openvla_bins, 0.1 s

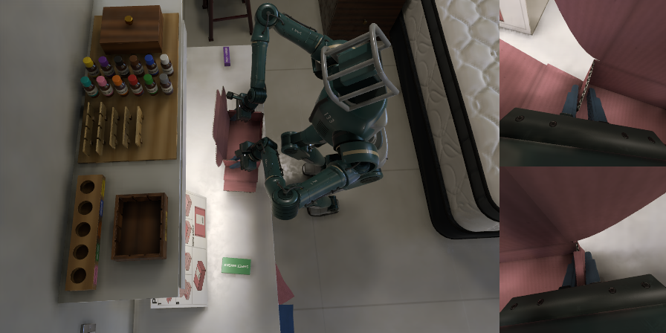R -72 -218 1677, -49 29 82, -2 -95 32, 10. L -71 -12 1592, -66 30 69, -6 -94 35, 18. Base. Camera 1514, 1 -35 -93

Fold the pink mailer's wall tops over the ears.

128 128 128 128 128 128 4 137 124 118 128 128 128 41 128 128 128
